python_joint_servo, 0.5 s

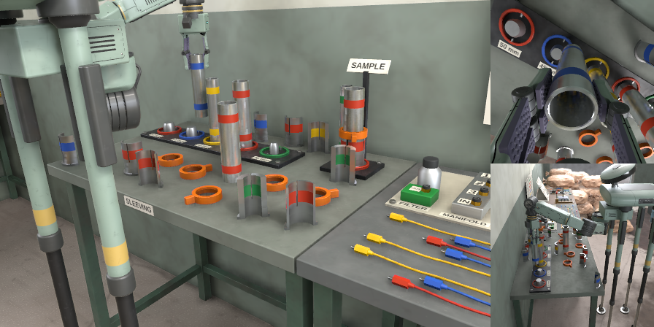R joints -69 110 72 82 72 110 131, 706 224 240, 1 1 -100, 50 -87 0, 43. Torso joints 615. Base. Camera -286 -824 412, 71 62 -34, 64 -76 -5
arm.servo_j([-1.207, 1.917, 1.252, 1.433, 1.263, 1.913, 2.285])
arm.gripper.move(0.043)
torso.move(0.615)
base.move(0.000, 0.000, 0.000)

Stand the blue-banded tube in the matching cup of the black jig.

arm.servo_j([-1.313, 1.901, 1.273, 1.508, 1.254, 1.873, 2.327])
arm.gripper.move(0.029)
